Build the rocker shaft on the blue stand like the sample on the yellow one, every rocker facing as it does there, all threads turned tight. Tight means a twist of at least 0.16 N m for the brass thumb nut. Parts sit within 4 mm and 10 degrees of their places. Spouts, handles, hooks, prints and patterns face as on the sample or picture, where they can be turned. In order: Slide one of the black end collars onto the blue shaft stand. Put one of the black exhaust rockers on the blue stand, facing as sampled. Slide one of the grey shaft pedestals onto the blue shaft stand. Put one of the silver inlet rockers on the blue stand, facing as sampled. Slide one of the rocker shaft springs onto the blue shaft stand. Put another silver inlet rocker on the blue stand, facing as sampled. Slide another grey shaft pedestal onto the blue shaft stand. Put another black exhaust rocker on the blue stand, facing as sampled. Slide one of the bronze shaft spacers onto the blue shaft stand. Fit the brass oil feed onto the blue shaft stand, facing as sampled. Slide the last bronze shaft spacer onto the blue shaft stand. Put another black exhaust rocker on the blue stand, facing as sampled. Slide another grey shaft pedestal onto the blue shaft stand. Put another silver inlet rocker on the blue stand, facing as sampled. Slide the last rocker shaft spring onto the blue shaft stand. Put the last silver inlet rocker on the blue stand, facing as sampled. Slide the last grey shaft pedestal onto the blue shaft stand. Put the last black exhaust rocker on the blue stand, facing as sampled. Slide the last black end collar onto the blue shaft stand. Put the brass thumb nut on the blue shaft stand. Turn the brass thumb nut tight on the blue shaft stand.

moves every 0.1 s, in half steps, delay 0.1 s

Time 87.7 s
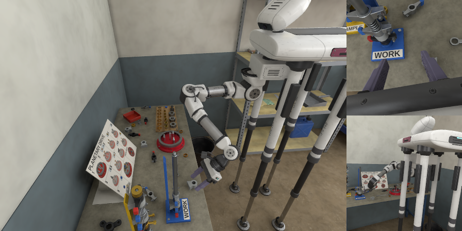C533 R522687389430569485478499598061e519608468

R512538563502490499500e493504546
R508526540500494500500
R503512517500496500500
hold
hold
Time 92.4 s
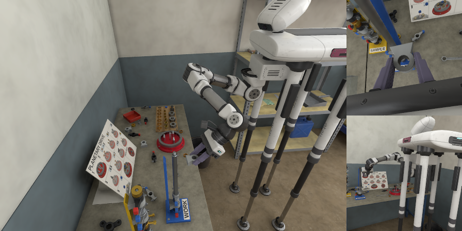C533 R518637380430571489485500599036e525580469

R493400462499508503500
R493410465499508503500e513492464
R495434473e505508469
R497458483500504500500
R498480492
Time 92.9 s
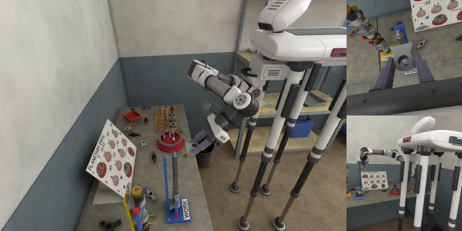C533 R517614371429570494491500600036e530575460

R499492498
hold
hold
hold
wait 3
R488502500
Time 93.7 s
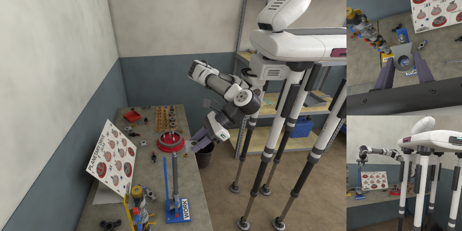C533 R516611370429570495492500600036e531574459

R471502499
R444502496
R424504494
R429510494
R449518496
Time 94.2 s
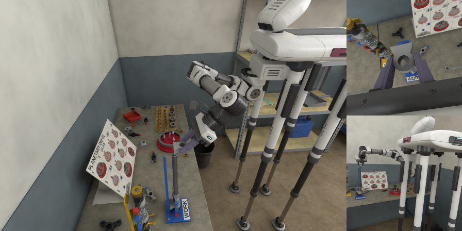C533 R504612369429571495493499600036e529576461

R473522498499498503500
R490526499
R500528500
R500534500
R500548500
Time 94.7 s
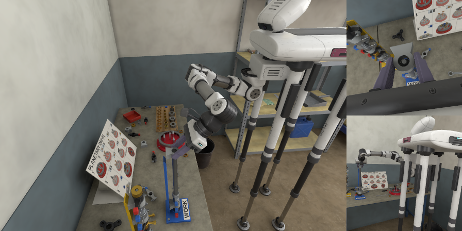C533 R499619368429570494492500600036e527579461

R500566500
R500584500
R503598501
R502604499
R502606499
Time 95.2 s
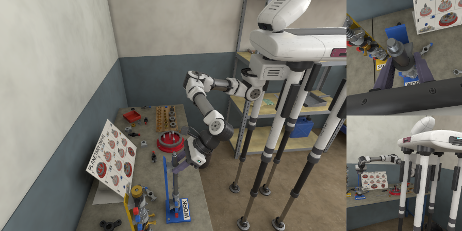C533 R499642368429570494492500600036e524590460

R502606499
R501600502
R500588500
R500576500
R500560500
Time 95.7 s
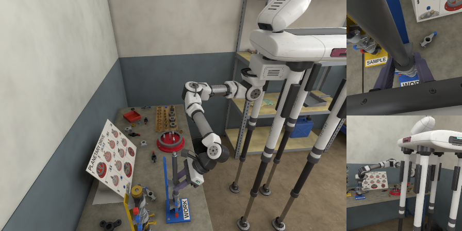C533 R499665368429570494492500600036e523601458

R501546502
R501530502
R502518499500500500515
R502510499
hold
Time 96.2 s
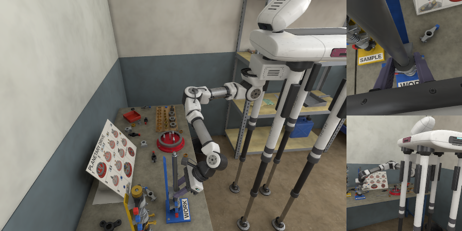C533 R499674368428570494492500600036e522608457

hold
hold
hold
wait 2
R507498500
R520494502
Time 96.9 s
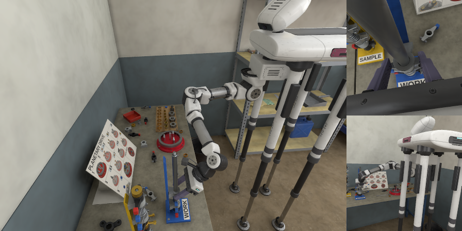C533 R499675368429570494492500600051e522608457

R540490504
R555488509500502500500
R562492526500512500500
R558498547502522499495
R535506565502532499500
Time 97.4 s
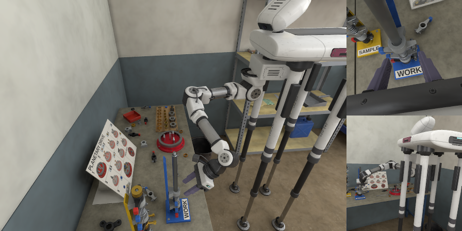C533 R511672372428570498497500600051e523607456

R509514574500538500500e498490508
R490520576500540500500e499470510
R483520576501540502500e501464506
R478520576503540501500e498474513
R473522575502540499500e498478515
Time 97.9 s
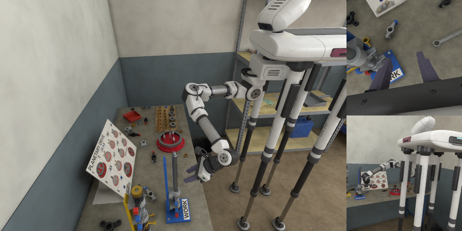C533 R511677393432569524533500594046e522602458

R470522574500540500500e495492522
R467522573500540500500e491506528
R463524574500540500500
R458524574502540499500
R457524572502540499500
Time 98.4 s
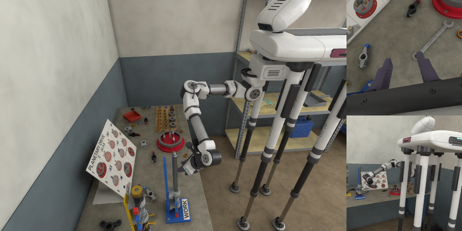C533 R503682411443569545562500579046e521602464

R454524570500540500500
R449524570500538500500
R445526571500538500500
R442526570500538500500
R439524569500540500500
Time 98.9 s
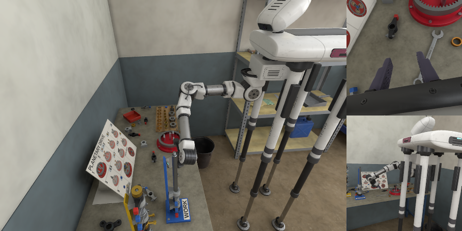C533 R490689429463569562585500552046e518608474

R434526568500540500500
R431526567500538500500
R430526566498536501500
R433522559498534501500
R449518543498526501500
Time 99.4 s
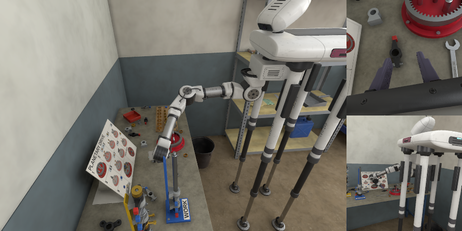C533 R472695447486570571598500519046e518615479

R466512525498516501500
R484504512
hold
hold
hold
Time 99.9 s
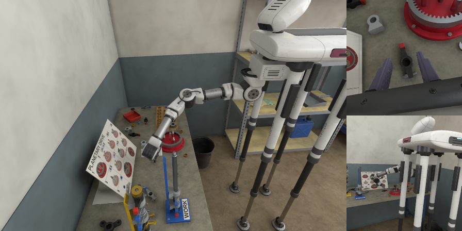C533 R466697452494570571600500509046e518619478

R499508505
R497518511
R497532514
R498540513
R500540507
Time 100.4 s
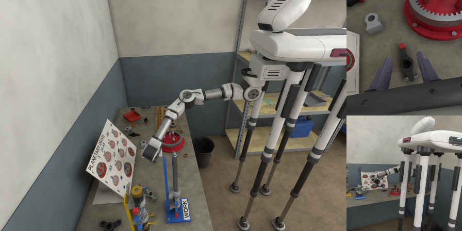C533 R465703455493570571600500509046e518623478

R499534503
R500524500
R500514500
hold
R500502500
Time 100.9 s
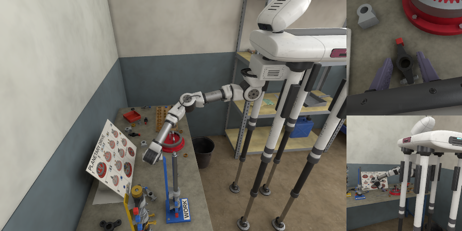C533 R465709455493570571600500509046e519626477

R500500500500500500473
hold
hold
hold
hold
hold
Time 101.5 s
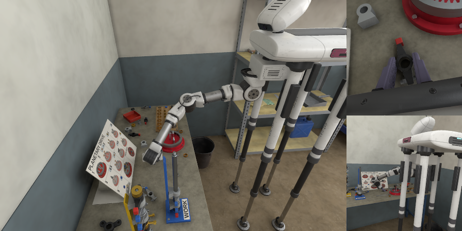C533 R465709455493570571600500509030e519626477

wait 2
R500492500
R500480500
R501460497500498500500
R505444492500492500500
R512428486500482500500
R519420477500472500500
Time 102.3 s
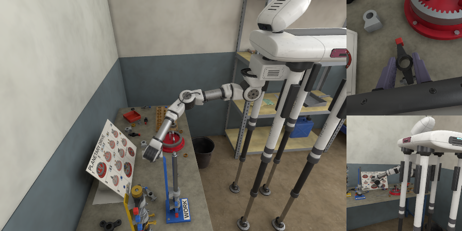C533 R466702454492570571599500512030e518621480

R523418472500466500500
R524424469499464498500
R525428468499462498500
R525432468499462498500
R525432468499462498500
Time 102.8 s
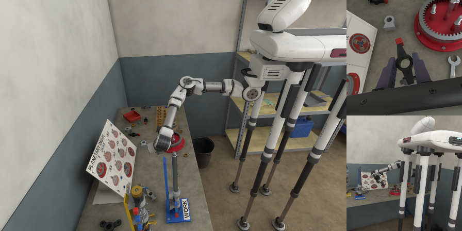C533 R471682447471571564591500541030e518603487

R525434468499462498500
R525436468500462500500
R525438468500462500500
R525438468499462498500
R525438468499462498500
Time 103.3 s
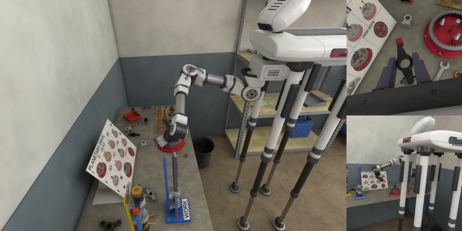C533 R478665439451572550572500570030e521589493

R524440467499464498500
R524442467499462498500e511476526
R523446465499462498500e505494532
R522450466500462500500e502508534
R520452467500462500500e501514532
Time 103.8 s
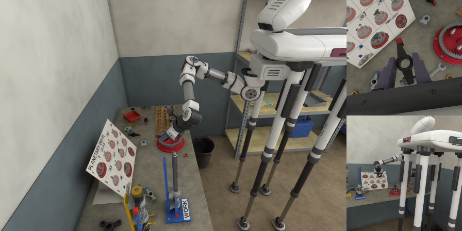C533 R485649430439573530543499590030e524580499

R519454465500462500500
R517458466500462500500e506498525
R516460465500462500500e500516523
R516462465500462500500e500518523
R516464465500462500500
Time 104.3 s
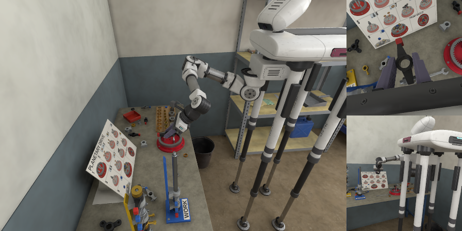C533 R490637420432573505507499600030e525583508

R515466463500462500500
R515466463500462500500
R513470464498462501500
R513472464498460501500
R513472464500460500500
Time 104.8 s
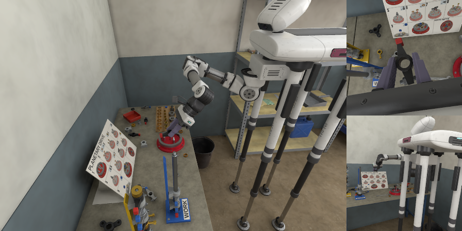C533 R494629411434573484476499597030e526583511

R512472462500462500500
R512474462498462501500
R511476463498462501500
R511478463498462501500
R511478463498462501500
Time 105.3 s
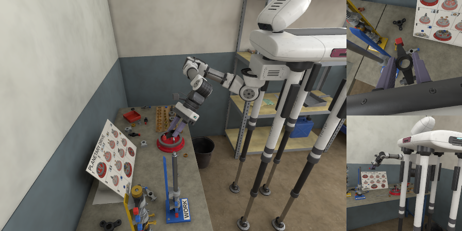C533 R497623402443573462443499582030e526585515

R511480463498462501500
R511480463498462501500
R510480462498462501500
R510482462498460501500
R511484463498460501500
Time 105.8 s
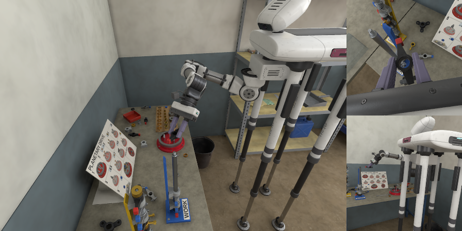C533 R500618392459573445419499558030e525590514

R509484464498462501500
R508482463498462501500
R508484463498462501500
R507488465498464501500
R507490470497466499500
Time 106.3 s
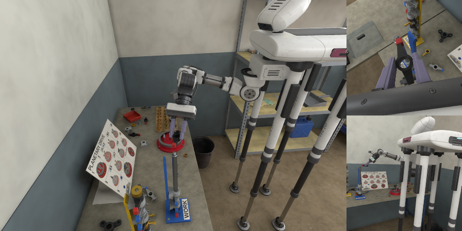C533 R502613381483572433403499523030e521598507

R505492478499474498500
R502494485500484500500
hold
R502498499498498501500
hold
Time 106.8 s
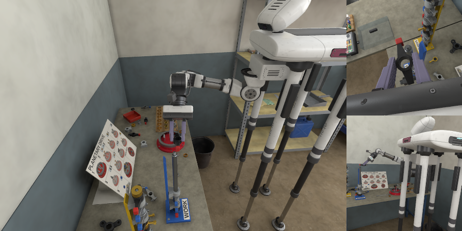C533 R503612376495572430400500507030e520600502

hold
R496498489
R491500473
R488504456
R484510451
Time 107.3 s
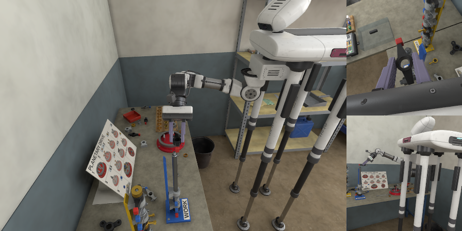C533 R503612374495571430400500506030e519600500

R489516462500500500500
R494520483
R498522497
R500526500
R500538500
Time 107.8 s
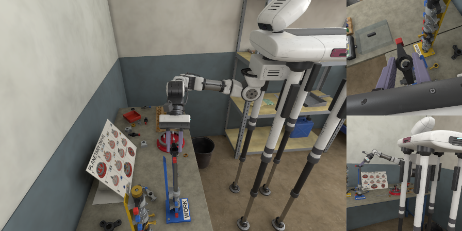C533 R500616367495571430400500506030e518602493

R500552500
R499572503
R499592503
R501602502
R500604500
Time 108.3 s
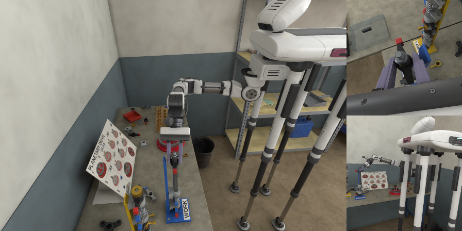C533 R500633367495571430400500506030e518610495

R500600500
R501596502
R501584502
R501570502
R498556501
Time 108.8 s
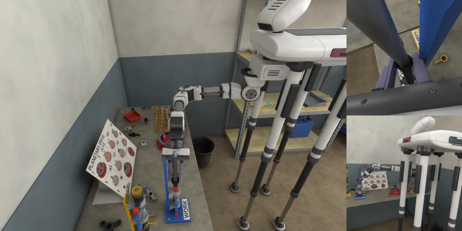C533 R500658367496571430400500506030e518623497

R498544501
R500528500
R501518502500500500510
R500508500500500500504
hold
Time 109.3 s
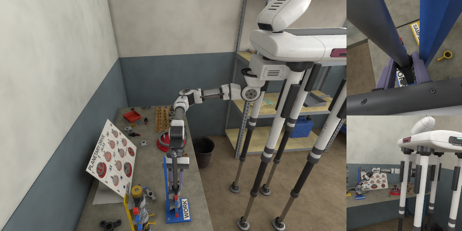C533 R500669367496571430400500506030e519629497

hold
hold
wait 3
R500490500
R501480502
R501464513
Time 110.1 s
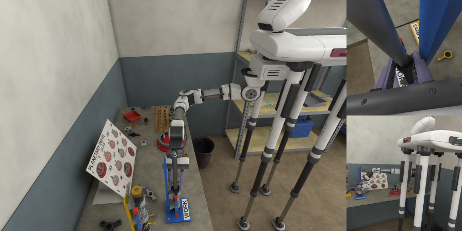C533 R500669367496571430400500506034e519628497

R502454527
R503450555
R505450579501498502509
R506454599
R508460607500502500500
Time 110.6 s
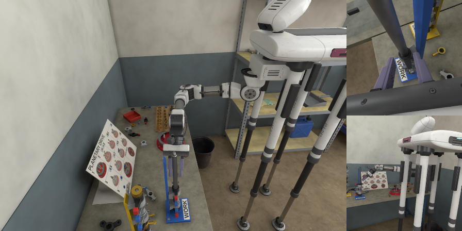C533 R501657377495571430400499506034e520623508

R509478611502504499500
R510496613503506498500
R510514613503508498500e555520595
R512532612503512498500e563526593
R511546608504514500500
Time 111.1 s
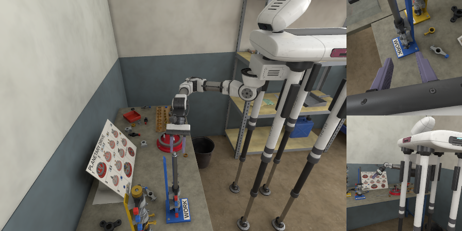C533 R503653406492572432401499510043e531623533

R513558602504514500500
R513564595503516498500
R517570590502520499500
R519574586502522499500
R524578582500522500500
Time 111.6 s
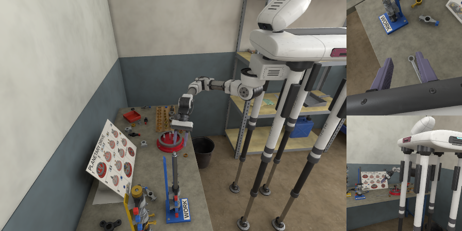C533 R506668432483574435403499525043e551630555

R523584577498524501500
R526586573498526501500
R528582565497526502500
R527576556497524502500
R520558541498520501500
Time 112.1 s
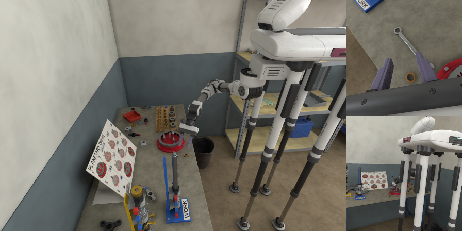C533 R514691454466572439412499548043e584646567

R512538528498512501500
R506520513500506500500
hold
hold
hold
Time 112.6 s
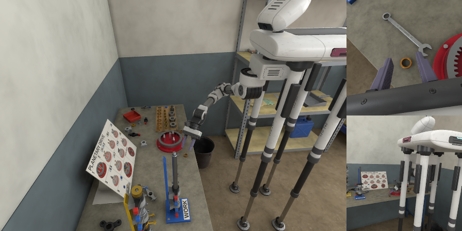C533 R516698459461571442416499555043e591650567

R498508497
R498518492499500498500
R497532488
R494540487
R495540491
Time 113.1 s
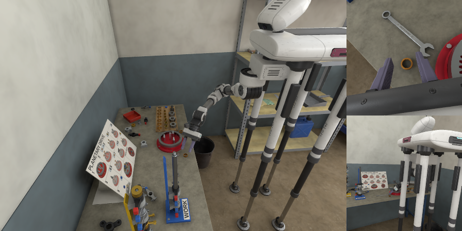C533 R516702457462571441416500555043e590652566

R498534497
R500522500
R500514500
hold
hold
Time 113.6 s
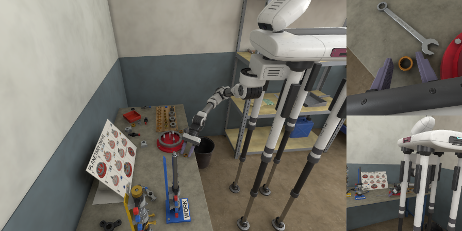C533 R515709456462571441416500555043e590656564

R500500500500500500473
hold
hold
hold
hold
hold
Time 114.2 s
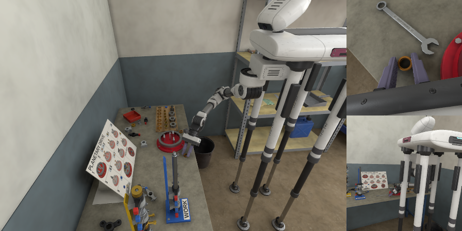C533 R515710456462571441416500555026e590656564

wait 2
R500490500
R500478500
R500460496
R497444488
R490428468
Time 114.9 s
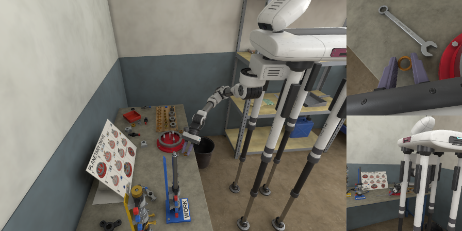C533 R515705456462571441416500555026e589655564

R484420451502500499500
R480416435
R477416427502500499500
R477418423502500499500
R476420421502500499500
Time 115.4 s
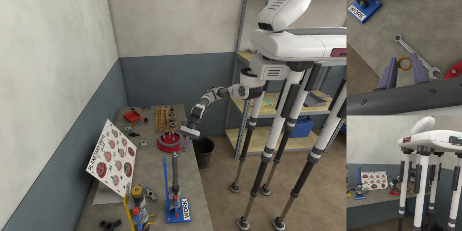C533 R511685443462572442416500555026e571654558

R475422419503500501500
R476422418503502501500
R481422418502504499500
R484420419
R487420421500506500500
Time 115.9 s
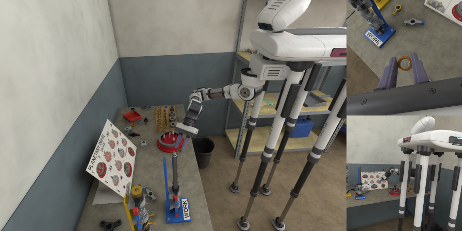C533 R505664421462574445417499556026e543646540

R492418421498508501500
R496416420498510501500
R496416420498512501500
R500416423499512503500
R505416422499514503500
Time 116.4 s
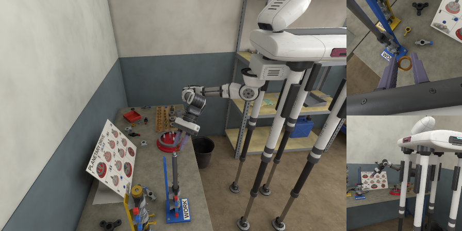C533 R503642401458574447422500562026e524630517

R508414425497516502500
R511414426497518502500
R512418430498518504500
R513424436496516505500
R512442453498512504500
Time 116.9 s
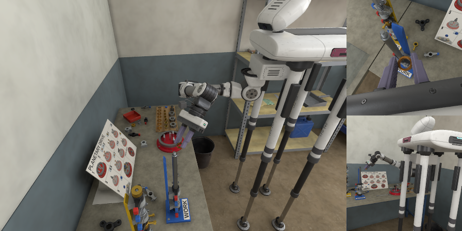C533 R505620381449572453432499573026e517611491

R507462470498508501500
R503482486498504501500
hold
hold
hold
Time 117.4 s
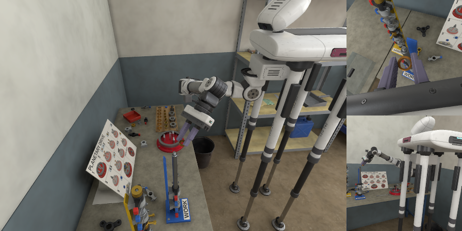C533 R507611374445570455437499577026e518604481

R488502491
R476504479
R464510471
R460518468
R472524477500500500500
